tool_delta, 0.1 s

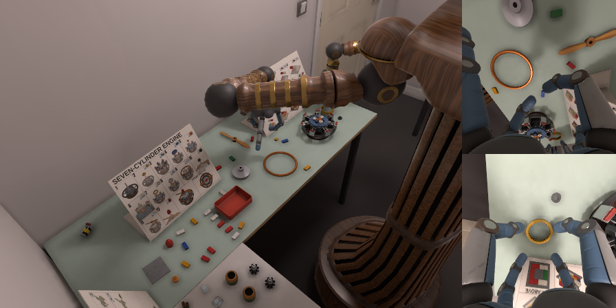R 432 1095 1503, 1 100 0, -98 0 -20, 87, tips 0 -54 179, 54 0 179, 0 53 179, -54 0 179. L 74 1014 1194, 1 100 0, -95 1 30, 25, tips 0 23 163, 146 0 158, 0 -23 163, -146 0 157. Base. Camera 1965, -6 70 72, 100 9 0

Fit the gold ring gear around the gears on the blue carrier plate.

R500500507500499500501t500500500i500500500m500500500r500500500 L510510515500501492500t500500500i500500500m500500500r500500500 B500500500
